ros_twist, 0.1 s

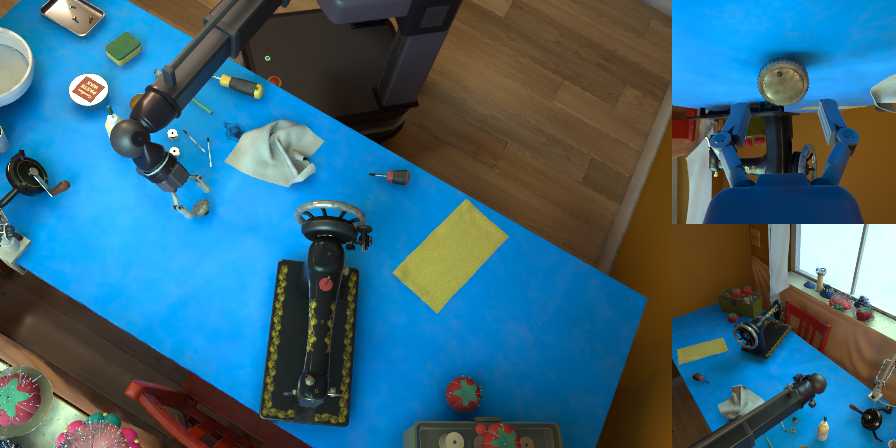R 538 662 43, -52 48 -70, -67 -74 0, 57. Camera 564 1207 1250, -23 -33 -92, -95 26 14

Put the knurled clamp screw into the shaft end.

twist: {linear: {x: -0.002, y: 0.001, z: -0.039}, angular: {x: 0.07, y: 0.07, z: 0.00}}
gripper: {position: 0.057}
